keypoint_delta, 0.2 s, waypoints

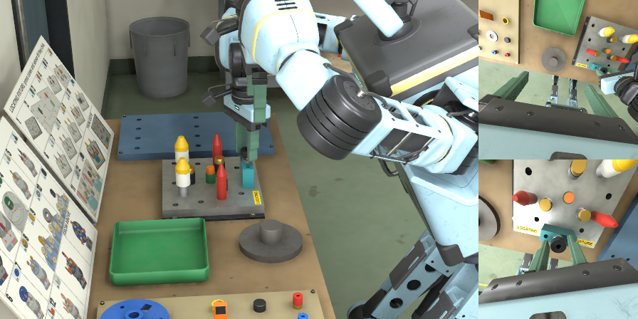R 13 777 1523, -1 100 0, -53 -1 85, 36. L 28 574 1320, 0 100 0, -9 0 100, 110. Base. Camera 855, 0 46 89, 100 0 0

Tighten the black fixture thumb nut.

R500500500487500536513500464 L500500500 B500500500
